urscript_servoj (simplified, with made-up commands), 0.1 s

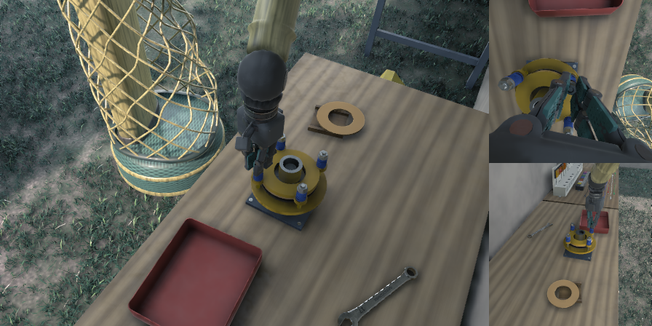R joints 107 11 -57 96 -107 53 29, 556 -740 153, 0 0 -100, -82 57 0, 13. Torso joints 767. Camera 626 -1288 815, -12 63 -77, 98 18 0
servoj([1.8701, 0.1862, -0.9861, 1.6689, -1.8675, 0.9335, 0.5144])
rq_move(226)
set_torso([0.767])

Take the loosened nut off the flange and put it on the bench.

servoj([1.9089, 0.2121, -0.9511, 1.6729, -1.9110, 0.8906, 0.0621])
rq_move(255)
